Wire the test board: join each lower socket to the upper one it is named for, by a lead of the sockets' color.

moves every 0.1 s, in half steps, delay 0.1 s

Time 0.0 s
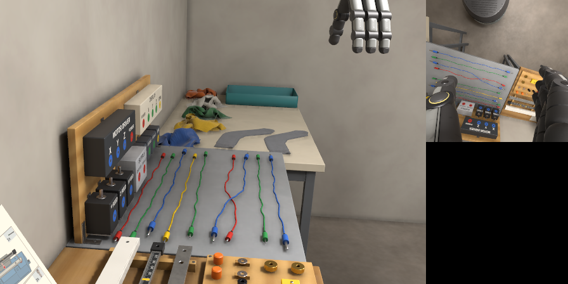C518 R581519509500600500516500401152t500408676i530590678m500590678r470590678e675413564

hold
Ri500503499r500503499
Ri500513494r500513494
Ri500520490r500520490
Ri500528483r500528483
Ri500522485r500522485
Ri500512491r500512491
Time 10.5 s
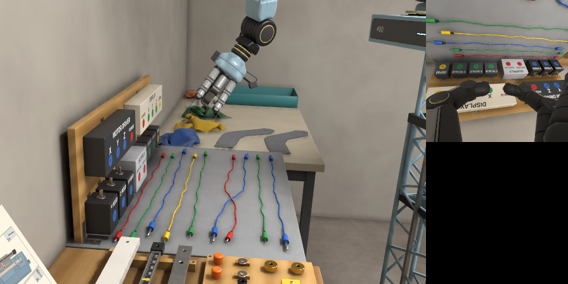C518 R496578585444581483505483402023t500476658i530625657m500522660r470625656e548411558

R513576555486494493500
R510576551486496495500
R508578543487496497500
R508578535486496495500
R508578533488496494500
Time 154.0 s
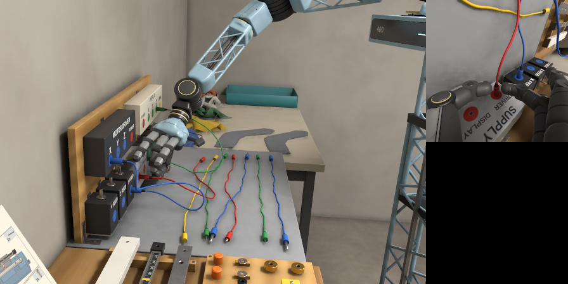C518 R465620543470572437493433427019t500477658i530604672m500519661r470603672e554495642

R541490501525504503500r500513491
R537492500525504503500t500501500i500505496r500508494
R543490501527504502500i500505496r500504497
R550486503529506502500i500505495
R557482506529506502500i500505495r500502498e460384359
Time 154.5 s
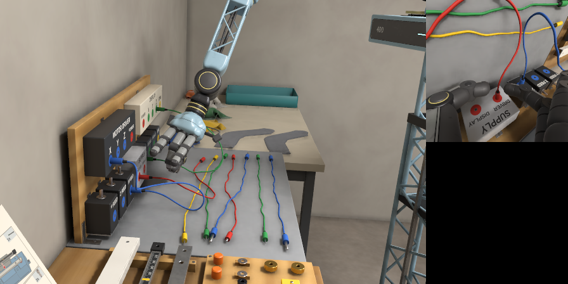C518 R476617545465582455491449414024t500475657i530620662m500522660r470623659e542464624

R573478514527508502500i500505496e477392370
R592472524527510500500e488400376
R600466527522514497500r500503497e499410385
R600464527518514496500r500503497
R598468535517516494500
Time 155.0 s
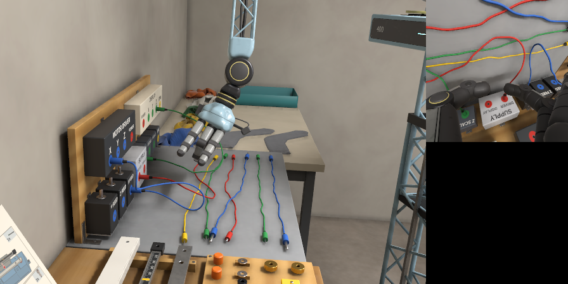C518 R496610550461589477484469406023t500476658i530624657m500522660r470622659e537437594

R595470546515522495500
R583476557515528493500
R571484568513534493500r500504496
R552492576511536493500e506482490
R537496582509538494500e506488507
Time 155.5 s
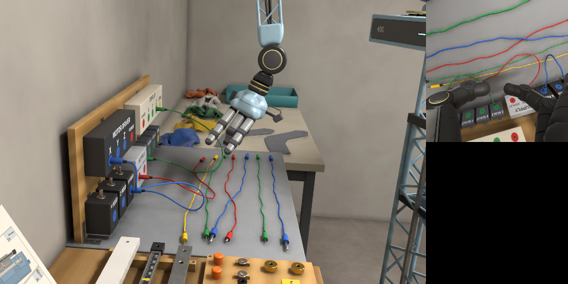C518 R519602564462592496462481409023t500476658i530625657m500522660r470622659e541424581

R522500581505538493500e505494511
R516504580503538493500e505498513
R510506580503538495500e504500516
R508508580503538495500e502502518
R506506581503538495500e502502518
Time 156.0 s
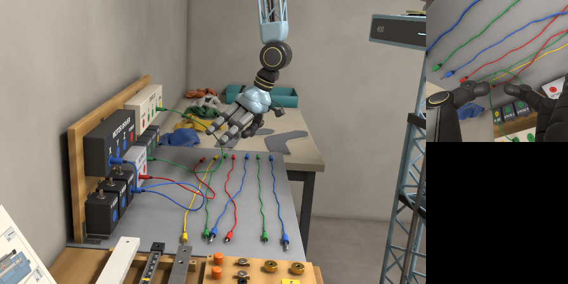C518 R525603586468594512433486427023t500476658i530625657m500522660r470622659e542423586

R506506581503538495500e502502518
R506506583503538495500
R506506581501538496500
R506506581501538494500
R501506578501538494500
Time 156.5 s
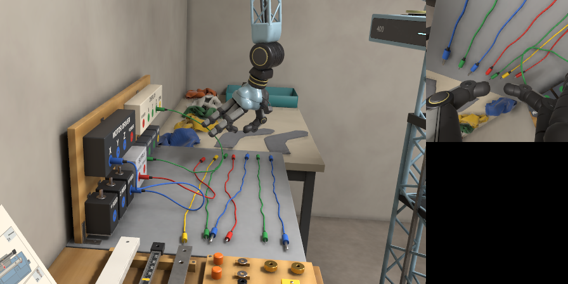C518 R527604608478595523411490455023t500476658i530625657m500522660r470622659e543423592

R494508571501538496500
R484512565501538496500
R468516558499538496500
R451518546499538496500
R439518528499532496500
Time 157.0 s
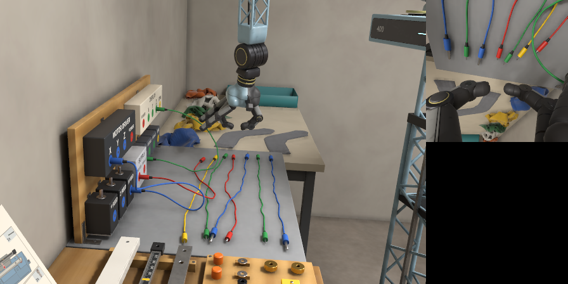C518 R524607627491596528401494489023t500476658i530625657m500522660r470622659e540428587

R429518512499526496500
R427520502502524498500e470578384
R421522493502524498500
R426522480500522498500
R437522455500518498500
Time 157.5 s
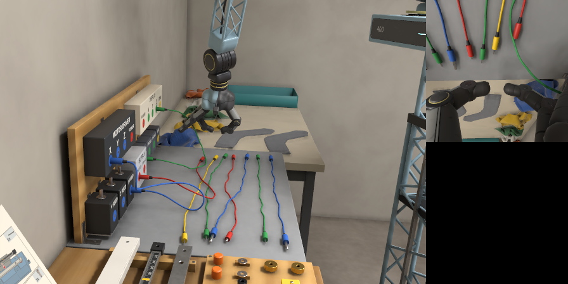C518 R506612630502596528401498516023t500476658i530625657m500522660r470622659e531447559

R457522438500512500500
R475518426
R489514423500500500500
R493510424
R495508442
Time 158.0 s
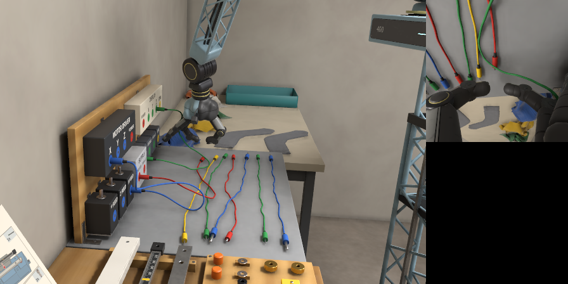C518 R495617614506596527403499525023t500476658i530625657m500522660r470622659e531458539

R497504470
R501502494500500500500
hold
hold
hold
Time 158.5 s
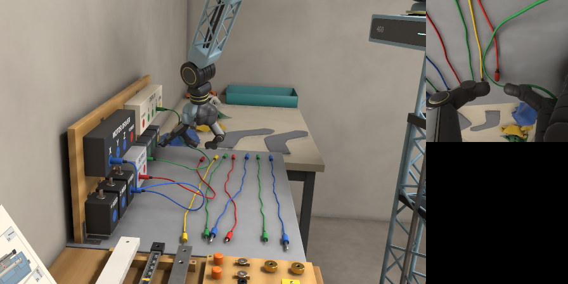C518 R495618606506596527403499525023t500476658i530625657m500522660r470622659e533459533

R503500522e496508509
R507502541e492506526
R510504551e489500543
R507504550
R507512541
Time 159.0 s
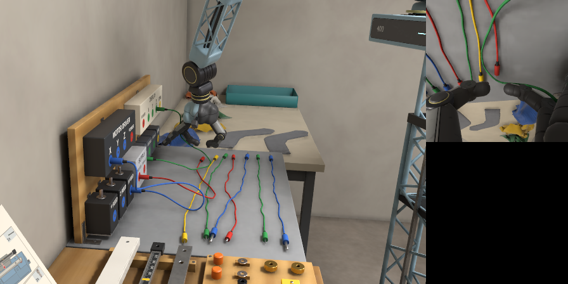C518 R496619613506596527403499525023t500476658i530625657m500522660r470622659e531460538

R505524530500498500500
R503538514
R500544500
R497534486
R492520475
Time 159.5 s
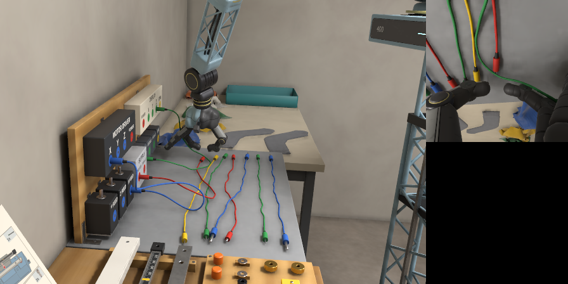C518 R497626619506596527403499525023t500476658i530625657m500522660r470622659e529466545

R493510471
R496506472
R494504475
R494504475
R492504475
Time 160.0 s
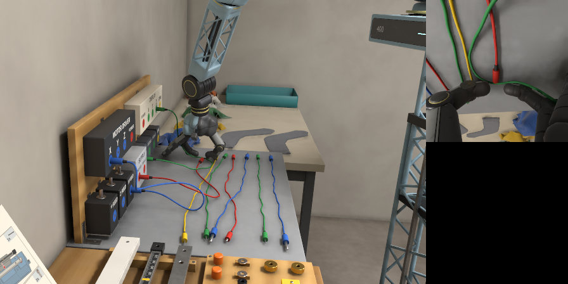C518 R495630613506596527403499525024t500476658i530625657m500522660r470622659e530469540

R493504477
R497504486
hold
Rm500499501
hold
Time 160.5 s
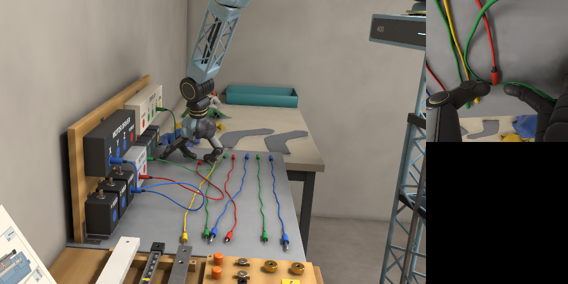C518 R494630608506596527403499525023t500476658i530625657m500522660r470622659e530470537

R500498500
R500486502t500500501
R501474504
R499466506e504480491
R501466506e504480491
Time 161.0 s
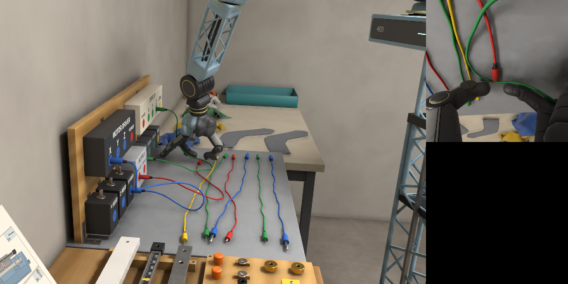C518 R494628608505596527403499525023t500476658i530625657m500521661r470622659e531467537

R501478504m500501500e503484495
Rt500500499e501498496
hold
hold
Rm500500499
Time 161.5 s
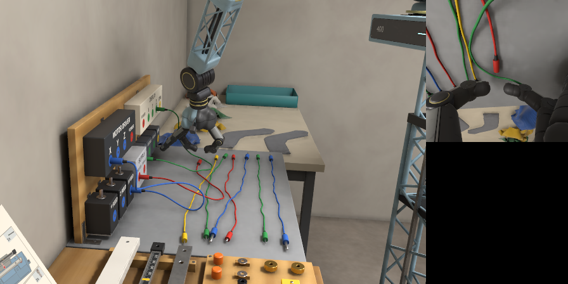C518 R494623609506596527403499525023t500476658i530625657m500522661r470622659e531464535

hold
hold
R495512479500498500500
R491522461500496500500
R491530461
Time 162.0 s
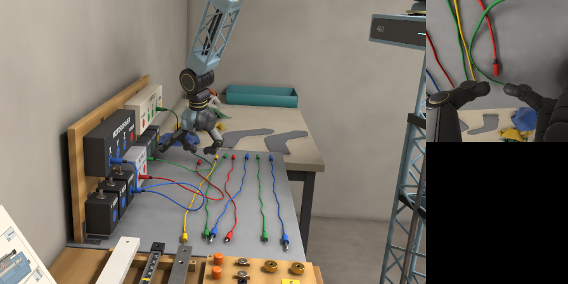C518 R493625607506596527403499524023t500476657i530625657m500522660r470622659e531465534

R495532477500498500500
R500534492
R500528498r500505495
R502518500
R500506500r500506494
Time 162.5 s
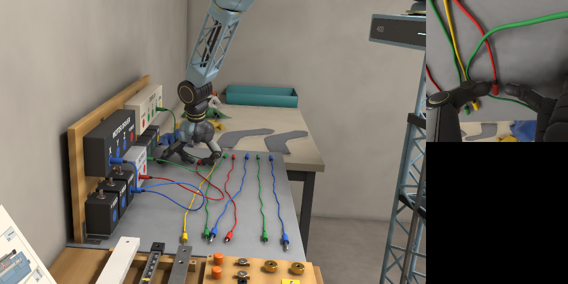C518 R492632602505596527403499522023t500476657i530626655m500522660r470622659e532472531

Rt500500501i500498502r500505495
Rr500505495
Rt500501501m500499501r500503497
R500500500t500504501m500496501r500501499
Rm500495500
R500500502t500504500i500499501m500495500
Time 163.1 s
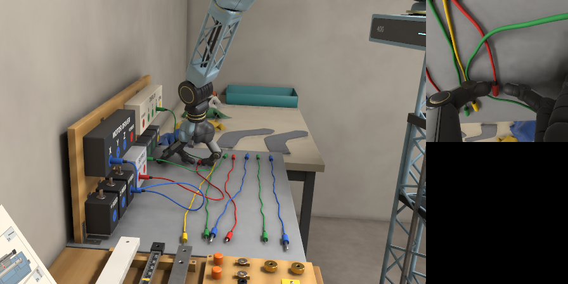C518 R492632602504596527403498522019t500478658i530626656m500520660r470623658e531472532

Rt500504500m500495500
Rm500495500
Rt500503500m500495500
Rt500504500m500495500
R500500502t500501499m500497498r500502498
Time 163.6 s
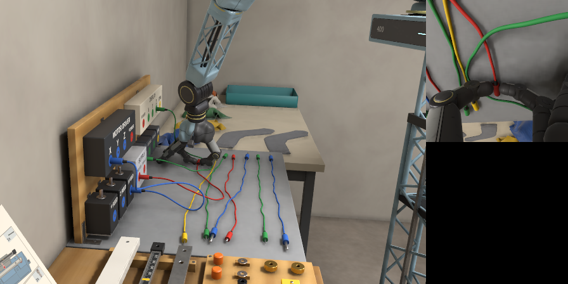C518 R492632602505596527403499522008t500482658i530626656m500514661r470623659e531472532

R499500513502498500500t500505497i500496504m500491495r500499501
R497500525t500508495i500492507m500486492r500495504
R497500531500496500500t500509495i500491508m500485492r500492507
R495500534i500491507r500491507
R497502533500498500500i500491507r500492506
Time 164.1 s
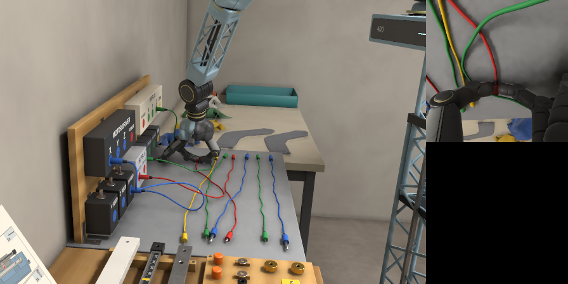C518 R492632607503596527402498520005t500483658i530622660m500512660r470616664e531471535

R500502535500498500500t500509495i500489509r500492505
R500504537500496498500i500490507r500494504
R501504541r500495503
R503504540501498496500r500494503
R502504536501496496500
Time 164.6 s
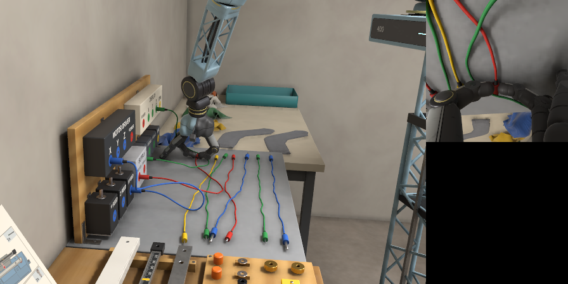C518 R491631617500596527402495517005t500483658i530615665m500512660r470606671e529469546

R503504524i500492505r500495502
Rr500495503
Ri500492505r500494503
hold
hold
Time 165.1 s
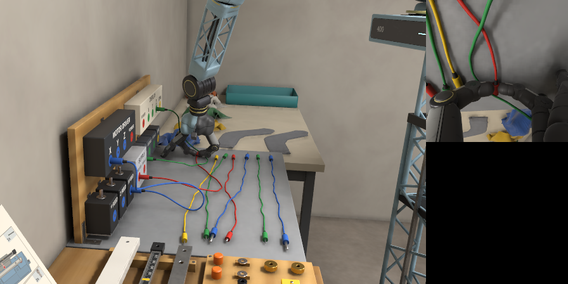C518 R491631621499596528401495515005t500483658i530614665m500512660r470597676e528468551

Ri500494504
Rt500505496i500497502m500491494r500507496
Rt500498499i500504497m500502498r500517490
Rt500493501i500505496m500510500r500521488
R500504502t500492501i500506495m500511500r500520487
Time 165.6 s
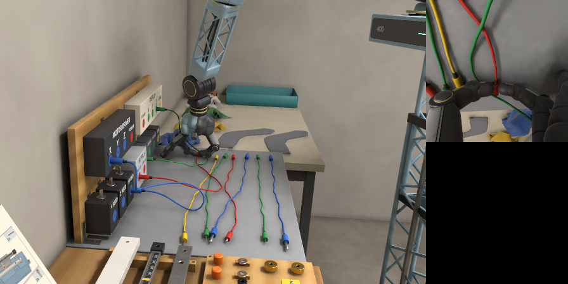C518 R491631621500596528401495515007t500482657i530617663m500512659r470606670e528468551

Rt500494501i500507494m500509501r500514489
Ri500506495r500508493
Ri500506495m500501500
R500500498500500500500i500502499
Ri500499501
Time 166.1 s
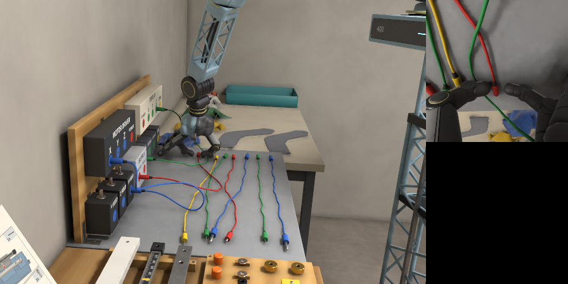C518 R491632621501596528401497515023t500476658i530627655m500522660r470624657e528470549

R500498500
R500484500500500502500
R502470500i500502498
R512460499
R525460501500498498500
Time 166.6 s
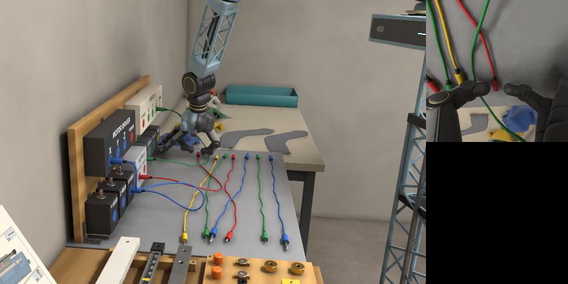C518 R491628621500596528401496515024t500475658i530622659m500522660r470624657e528466550

R530460504499498496500
R530464506499500494500e507464494
R520476506e505480493
Re501496496
hold
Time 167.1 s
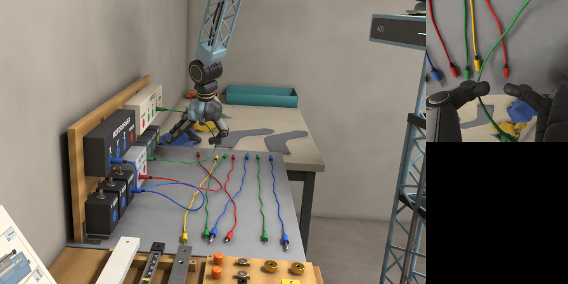C518 R498619622502596527401498514024t500475658i530622659m500522660r470624657e530456550

hold
hold
R508476492500502500500
R517454486500504500500
R529444483500504500500
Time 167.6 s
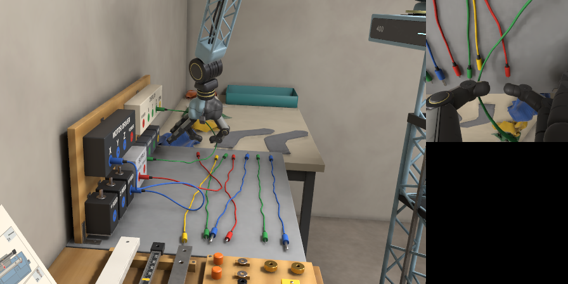C518 R499616621503596527401498515024t500475658i530622659m500522660r470624657e530455549

R538448487500506500500
R547454489500508500500
R557460491500510500500
R564466492502510498500
R558472493500510498500e514466491
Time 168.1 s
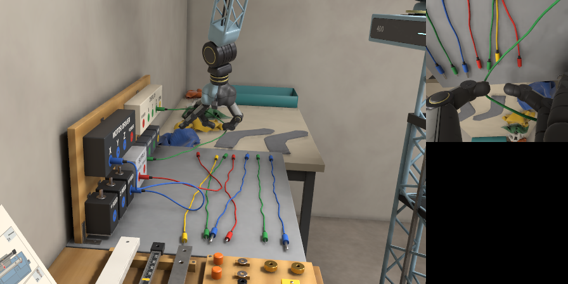C518 R511604617504596527402498522023t500476657i530622659m500522660r470624657e535439547

R540484497e509480496
R524494505500504500500t500494503m500499500e503492503
Rt500491505e498500511
R512500510t500488506
Rt500487506m500498500
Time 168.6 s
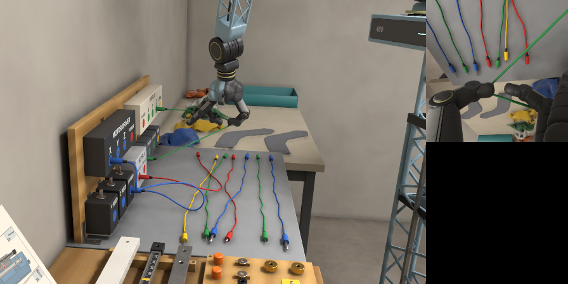C518 R515601616505596527403499525016t500484654i530622659m500523660r470624657e537435544

Rt500485506
R512500508t500484507m500498500
R496500501t500482507
R480498492500500500500t500481508
R469496480500496502500t500482507
R468496475t500486505
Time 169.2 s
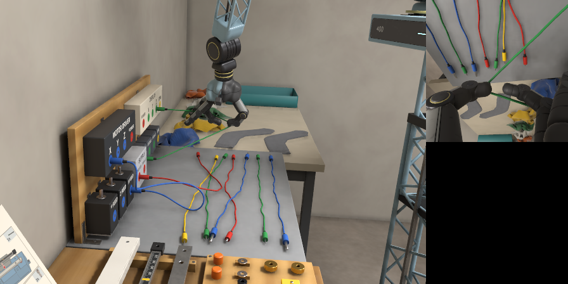C518 R513601615506596527403499525021t500476658i530622659m500520660r470624657e537437541

R469490470498494502500t500492503m500502500
R472486467500494500500t500505498
R483490477500496500500t500511496
Rt500511496
hold
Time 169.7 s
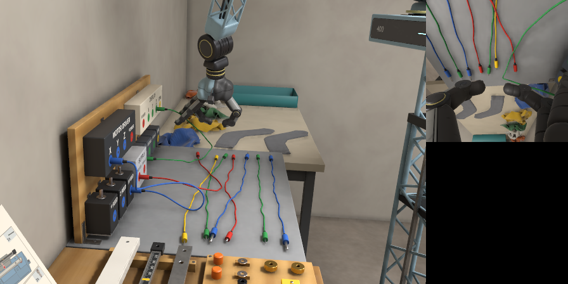C518 R506598608504596528402498521030t500468660i530623659m500522660r470624657e538437534

hold
hold
hold
R500500500t500501500
hold
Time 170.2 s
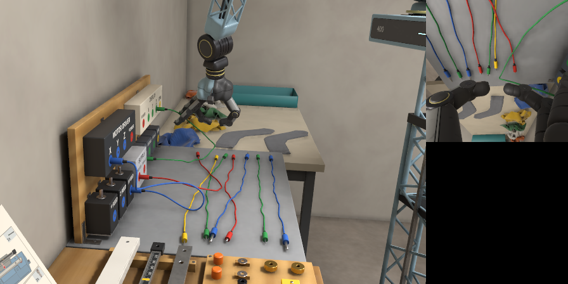C518 R506598608504596527402498521024t500475658i530623659m500522660r470624657e538437534

R514490507
R532478515500502500500
R537480535500504500500
R528492553500504500500
R516512564500504498500
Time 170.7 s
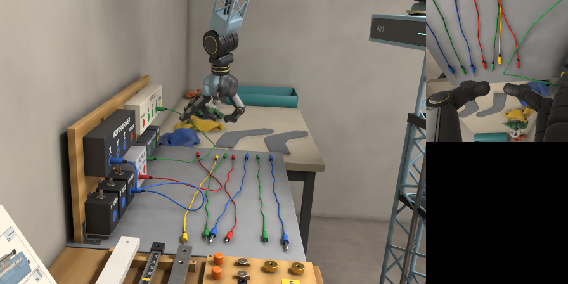C518 R511595611504596528402498522023t500476658i530623659m500522660r470624657e539432538

R503522569500504500500
R489534560e478538548
R477542544
R464548521
R456550504500498500500
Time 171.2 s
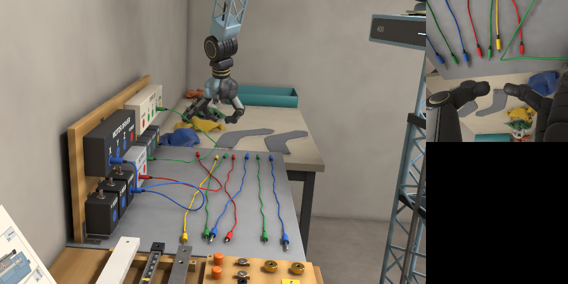C518 R511602627505596527403498524023t500476658i530623659m500522660r470624657e534439551

R454550496500496500500
R456548494500496502500
R456546494500496502500
R458544495500496502500
R472530496
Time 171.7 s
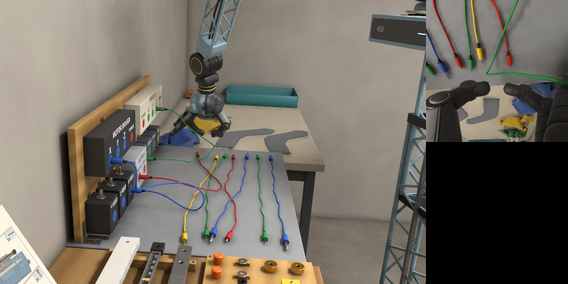C518 R499615627505596527402499522023t500476658i530623659m500522660r470624657e530455550

R489512498
hold
R500498500
hold
hold
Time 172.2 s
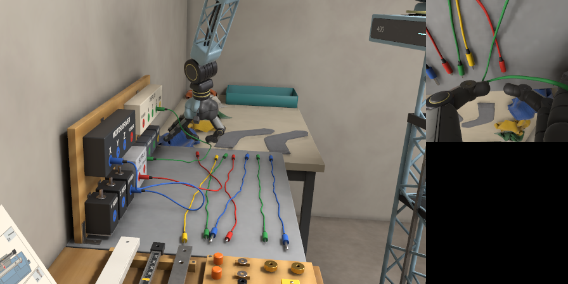C518 R495619626504596528402498521023t500476658i530623659m500522660r470624657e529459550

hold
R497498525500496500500
R492502547500490500500
R488520548498488500500
R486536528498486500500
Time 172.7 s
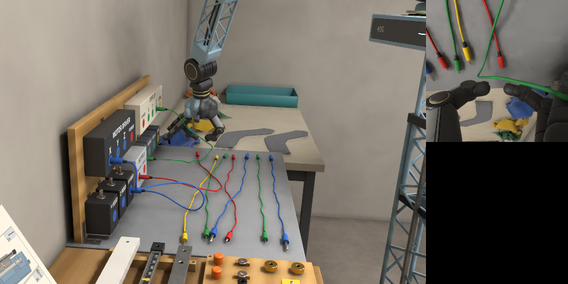C518 R494619631503596528402498517023t500476658i530623659m500522660r470624657e529459555

R486542501500486500500e494536512
R487536480502488500500e496534491
R494524464500490500500e500516480
R497510458500492500500e502500473
R500502455500492500500
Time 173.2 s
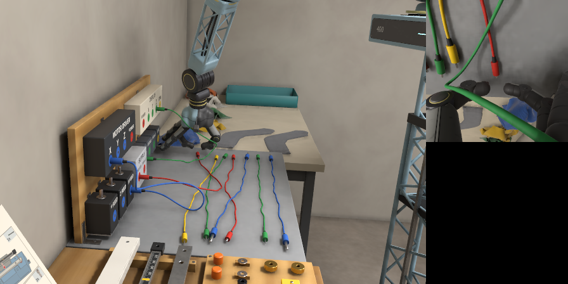C518 R491628630501596527400499506023t500476658i530623659m500522660r470624657e527466558

R499502457500492500500
R500500473
hold
hold
hold
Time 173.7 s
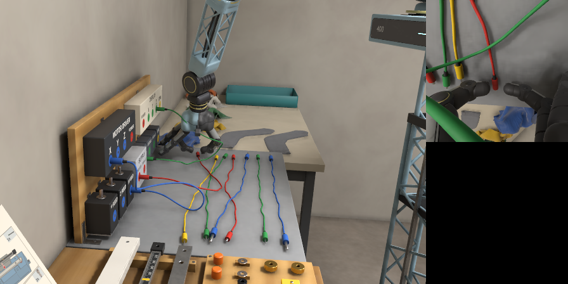C518 R491628622499596527400499501023t500476658i530623659m500522660r470624657e528465553

hold
hold
R500510500500496500500
R500518500500492500500
R502524500500490500500
R502520500500492500500
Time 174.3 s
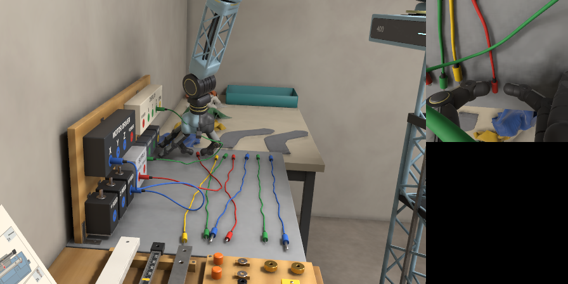C518 R490631622498596527400499497023t500476658i530623659m500522660r470624657e528466554

R502514500i500502498
Ri500498501
R502508498502498498500
Ri500500499
Ri500497502
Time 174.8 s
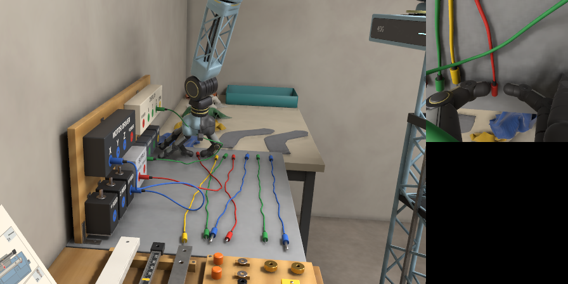C518 R491632622496596527400497495023t500476657i530624658m500522660r470624657e528466557

Rt500500501i500501499m500499500
Rt500504501m500495500
hold
Rm500495500
Rt500503501m500495500
hold
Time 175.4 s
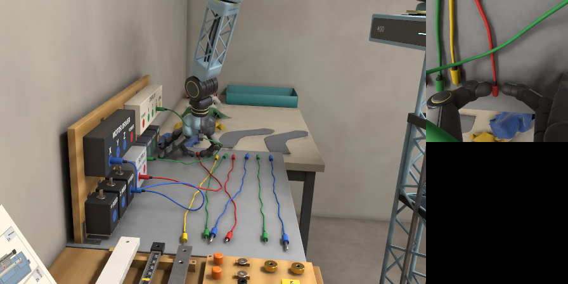C518 R491632622496596527400498495015t500479657i530624657m500517660r470624657e528466557

Rt500503500m500495500
Rm500495500
Rt500498501m500500501
Rt500507496i500498501m500487492r500497503
Rt500515491i500495504m500475482r500493506
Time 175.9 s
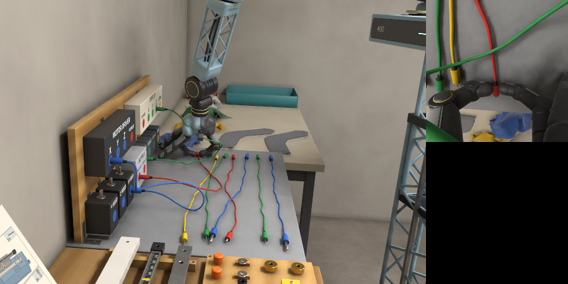C518 R491632622496596527400497495008t500481657i530624657m500513660r470624657e528466557

R502506500t500520487i500492507m500469476r500493506
Ri500490508m500471478r500492506
Rt500521487i500489509m500469476r500492506
Ri500488509m500468476r500492506
Rt500521487i500488509m500467475r500492505
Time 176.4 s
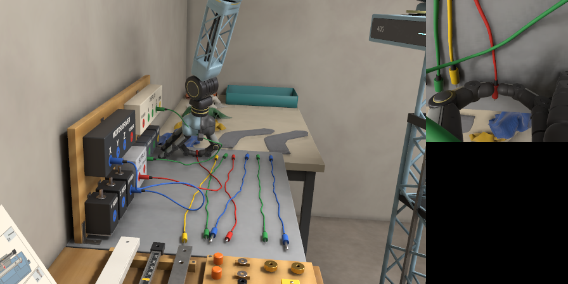C518 R490632622495596527400496494005t500483656i530621660m500511659r470615665e528465558

Rt500521486i500490508m500466473r500492505
Ri500492506r500492505
Rr500492504
Ri500491507r500494503
R504506501i500492506r500496502
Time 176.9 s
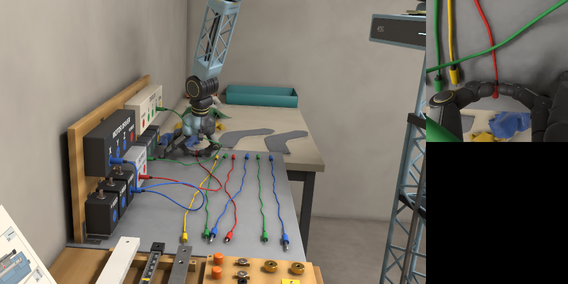C518 R490632622495596527400496494004t500484657i530621661m500511659r470603673e528465559

R506492499r500495502
R505474495
R503462493t500522485i500492506m500466472
R502460491t500521487i500492505m500468474r500498501
R501474496t500518489i500492505m500472478r500495502
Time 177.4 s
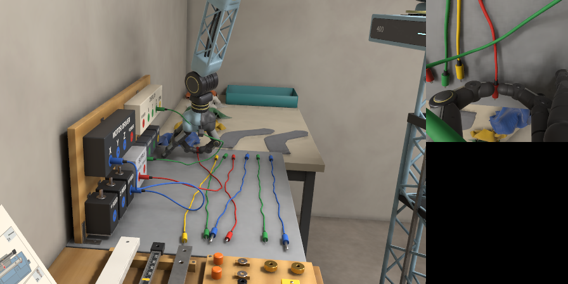C518 R491628621497596527400498494004t500484657i530613666m500511660r470595676e528462556

Rt500514492i500492505m500476483r500491503
Rt500511494i500492505m500480487
Rt500509495i500492505m500483489r500498501
Ri500493504r500504499
hold
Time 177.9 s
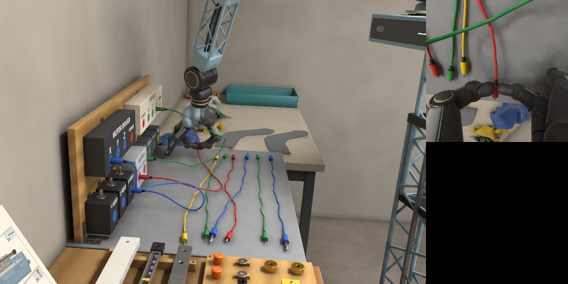C518 R491624621497596528400499494004t500483657i530601674m500511660r470587679e529459554

Rt500510494i500499500r500504498
hold
hold
R501514504i500498500r500502499
R501530506
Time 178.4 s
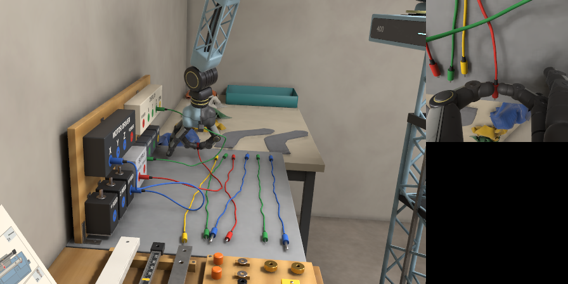C518 R491624621497596528400499494004t500483657i530598675m500511660r470593677e529459553

R502538508i500497501
R501534506
R503530505t500512493m500480486r500501500
Rt500514491m500476483
Rt500517489i500494503m500473480
